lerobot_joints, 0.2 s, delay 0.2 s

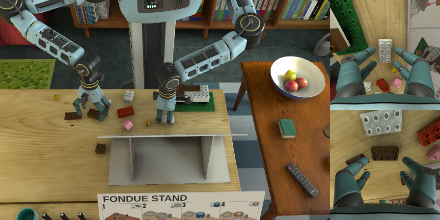R joints 84 85 -110 133 59 -71 -2, 360 -326 50, 18 -11 -98, 53 85 0, 72, tips 18 -44 131, 19 45 131, -19 44 131, -19 -44 131. L joints 81 5 -100 83 -98 78 57, 424 -58 47, 0 0 -100, 92 -39 0, 39, tips 18 28 131, 19 -28 131, -19 -28 131, -19 28 131. Torso joints 655. Base. Camera 1024 -238 1001, -54 16 -83, 23 97 4
{"right_j1.pos": 84.1, "right_j2.pos": 85.1, "right_j3.pos": -109.8, "right_j4.pos": 133.4, "right_j5.pos": 58.6, "right_j6.pos": -70.9, "right_j7.pos": -2.3, "right_grip.pos": 65, "right_thumb_x.pos": 18.1, "right_thumb_y.pos": -43.6, "right_thumb_z.pos": 130.9, "right_index_x.pos": 18.6, "right_index_y.pos": 44.7, "right_index_z.pos": 131.2, "right_middle_x.pos": -18.6, "right_middle_y.pos": 43.7, "right_middle_z.pos": 131.3, "right_ring_x.pos": -18.6, "right_ring_y.pos": -43.7, "right_ring_z.pos": 131.0, "left_j1.pos": 80.7, "left_j2.pos": 4.6, "left_j3.pos": -100.0, "left_j4.pos": 82.7, "left_j5.pos": -98.3, "left_j6.pos": 78.0, "left_j7.pos": 57.0, "left_grip.pos": 35, "left_thumb_x.pos": 18.5, "left_thumb_y.pos": 28.1, "left_thumb_z.pos": 130.9, "left_index_x.pos": 18.6, "left_index_y.pos": -27.5, "left_index_z.pos": 131.3, "left_middle_x.pos": -18.6, "left_middle_y.pos": -27.7, "left_middle_z.pos": 130.5, "left_ring_x.pos": -18.6, "left_ring_y.pos": 28.2, "left_ring_z.pos": 131.0, "t1.pos": 655.4, "forward.pos": 0.0, "left.pos": 0.0, "turn_left.pos": 0.0}

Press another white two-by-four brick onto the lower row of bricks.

{"right_j1.pos": 84.1, "right_j2.pos": 85.0, "right_j3.pos": -109.8, "right_j4.pos": 133.5, "right_j5.pos": 58.6, "right_j6.pos": -71.0, "right_j7.pos": -2.2, "right_grip.pos": 64, "right_thumb_x.pos": 18.1, "right_thumb_y.pos": -44.0, "right_thumb_z.pos": 131.8, "right_index_x.pos": 18.6, "right_index_y.pos": 45.0, "right_index_z.pos": 131.2, "right_middle_x.pos": -18.6, "right_middle_y.pos": 43.5, "right_middle_z.pos": 131.4, "right_ring_x.pos": -18.6, "right_ring_y.pos": -43.5, "right_ring_z.pos": 131.2, "left_j1.pos": 79.7, "left_j2.pos": 4.5, "left_j3.pos": -100.8, "left_j4.pos": 82.0, "left_j5.pos": -99.1, "left_j6.pos": 77.0, "left_j7.pos": 56.6, "left_grip.pos": 36, "left_thumb_x.pos": 18.5, "left_thumb_y.pos": 28.3, "left_thumb_z.pos": 130.9, "left_index_x.pos": 18.6, "left_index_y.pos": -27.6, "left_index_z.pos": 131.5, "left_middle_x.pos": -18.6, "left_middle_y.pos": -27.9, "left_middle_z.pos": 130.5, "left_ring_x.pos": -18.6, "left_ring_y.pos": 28.2, "left_ring_z.pos": 130.7, "t1.pos": 655.4, "forward.pos": 0.0, "left.pos": 0.0, "turn_left.pos": 0.0}
